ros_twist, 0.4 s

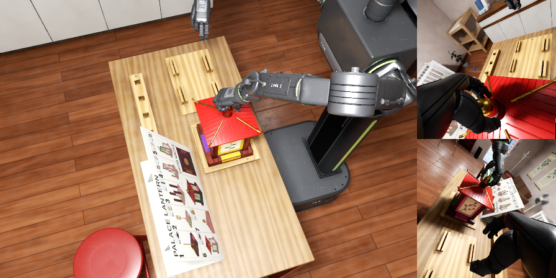R 463 -281 281, -1 1 -100, 36 93 0, 51, tips 13 8 105, 20 71 106, 5 71 105, -8 34 56, -18 33 50. L 470 25 259, -6 5 -100, -79 61 8, 37, tips 13 -14 105, 20 -64 106, 5 -64 106, -8 -34 55, -18 -32 50. Base. Camera 718 598 1296, -13 -42 -90, -96 28 1

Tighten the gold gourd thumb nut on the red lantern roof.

right_twist: {linear: {x: 0.001, y: 0.004, z: 0.000}, angular: {x: 0.00, y: 0.00, z: 0.00}}
right_gripper: {position: 0.051}
right_thumb: {thumb_x: 0.000, thumb_y: 0.000, thumb_z: 0.000}
right_index: {index_x: 0.000, index_y: 0.000, index_z: 0.000}
right_middle: {middle_x: 0.000, middle_y: 0.000, middle_z: 0.000}
right_ring: {ring_x: 0.000, ring_y: 0.000, ring_z: 0.000}
right_little: {little_x: 0.000, little_y: 0.000, little_z: 0.000}
left_twist: {linear: {x: 0.003, y: 0.005, z: -0.001}, angular: {x: -0.03, y: -0.13, z: 1.57}}
left_gripper: {position: 0.028}
left_thumb: {thumb_x: 0.000, thumb_y: -0.015, thumb_z: 0.000}
left_index: {index_x: 0.000, index_y: 0.015, index_z: 0.000}
left_middle: {middle_x: 0.000, middle_y: 0.015, middle_z: 0.000}
left_ring: {ring_x: 0.000, ring_y: 0.000, ring_z: 0.000}
left_little: {little_x: 0.000, little_y: 0.000, little_z: 0.000}
cmd_vel: {linear: {x: 0.000, y: 0.000}, angular: {z: 0.000}}
